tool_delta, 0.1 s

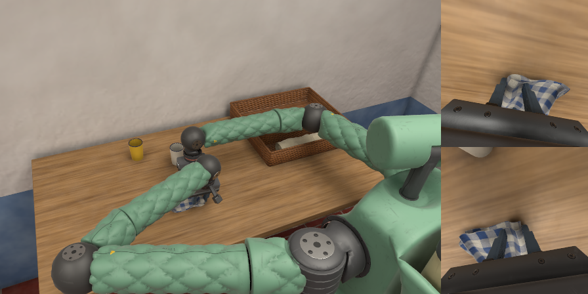R -76 1004 1018, -3 100 -6, 93 5 36, 33. L -43 1003 927, -14 97 21, -93 -5 -37, 33. Base. Camera 1019, 2 63 78, 100 -4 0

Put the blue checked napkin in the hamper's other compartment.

R500497502500500500493 L501504503501501500494 B500500500
